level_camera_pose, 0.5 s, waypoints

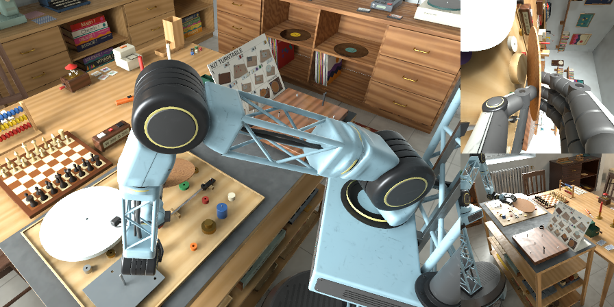R -256 772 694, -9 15 98, -1 -99 15, 0, tips 0 -12 172, 30 9 177, 0 9 177, -30 9 177. Base. Camera 1709, -1 67 74, 100 1 0
R436693423491515598499401515000t500500500i500500500m500500500r500500500 B500500500

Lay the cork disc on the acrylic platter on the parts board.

R436691423491509599499400509000t500513494i500490496m500490496r500490496
